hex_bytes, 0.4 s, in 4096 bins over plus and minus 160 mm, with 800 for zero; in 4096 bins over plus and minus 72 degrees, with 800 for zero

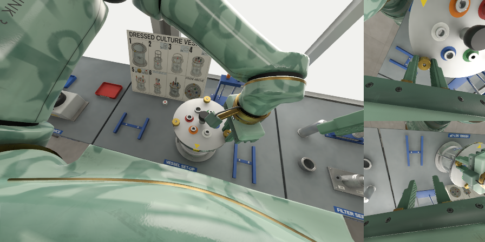R 306 220 102, -23 97 7, -97 -23 -1, 34. L 141 348 143, 0 100 -1, -10 1 100, 24. Base. Head 15 62. Camera 1384, 0 88 48, 100 0 0

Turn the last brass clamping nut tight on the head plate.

800800800800800800B0A8008048008008027ABB0A800800800800800
